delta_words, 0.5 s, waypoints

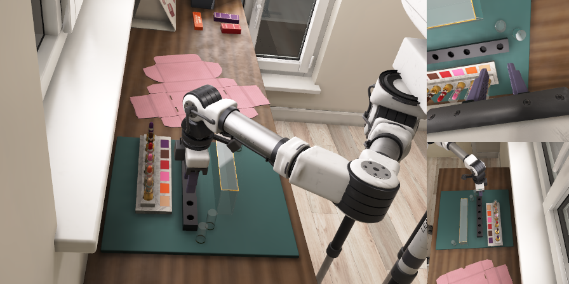R 48 770 789, -2 100 -1, 14 0 -99, 36. Base. Camera 1723, 8 63 77, 99 -13 0

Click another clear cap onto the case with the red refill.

R right 42 down 42 near 55 ccw 1 tipright 1 B500500500
